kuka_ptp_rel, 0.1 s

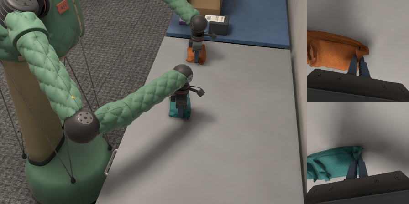R joints 60 40 -79 106 65 -87 51, 703 -123 800, 0 0 -100, 24 -97 0, 7. L joints 48 58 -66 110 65 -85 58, 683 333 799, 1 0 -100, 17 -99 0, 8. Torso joints 716. Base. Camera 961 -1402 1919, -22 74 -63, 96 28 -1

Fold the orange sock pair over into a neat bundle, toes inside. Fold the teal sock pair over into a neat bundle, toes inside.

R: PTP_REL {A1 0.66, A2 -0.08, A3 0.44, A4 0.82, A5 0.68, A6 -1.02, A7 0.62}
R: GRIP(6.5)
L: PTP_REL {A1 1.09, A2 0.83, A3 -0.10, A4 0.80, A5 1.07, A6 -0.53, A7 0.06}
L: GRIP(7.7)
